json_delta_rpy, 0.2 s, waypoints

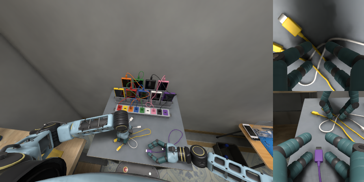R 228 -58 37, 3 94 -35, 100 -3 0, 20, tips 19 -18 131, 19 18 131, -19 18 131, -19 -18 131. L 291 97 19, 0 0 -100, 98 -20 0, 19, tips 19 18 131, 19 -18 131, -19 -18 131, -19 18 131. Base. Camera 130 9 622, 66 8 -74, 13 -99 0

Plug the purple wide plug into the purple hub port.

{"right": {"position": {"x": 0.2, "y": 2.8, "z": -7.9}, "rotation": {"roll": -0.2, "pitch": -0.1, "yaw": 0.0}, "thumb": {"thumb_x": 0.0, "thumb_y": -0.5, "thumb_z": -0.9}, "index": {"index_x": 0.0, "index_y": 0.1, "index_z": 0.6}, "middle": {"middle_x": 0.0, "middle_y": 0.8, "middle_z": -0.5}, "ring": {"ring_x": 0.0, "ring_y": -0.7, "ring_z": 0.2}}, "left": {"position": {"x": -0.3, "y": 0.1, "z": -1.1}, "rotation": {"roll": 0.2, "pitch": 0.3, "yaw": -0.2}, "thumb": {"thumb_x": -0.5, "thumb_y": -0.5, "thumb_z": 0.4}, "index": {"index_x": 0.0, "index_y": 0.0, "index_z": 0.1}, "middle": {"middle_x": 0.0, "middle_y": -1.7, "middle_z": 0.5}, "ring": {"ring_x": 0.0, "ring_y": -0.1, "ring_z": 0.1}}, "base": {"forward": -0.3, "left": 0.1, "turn_left": 0.0}}
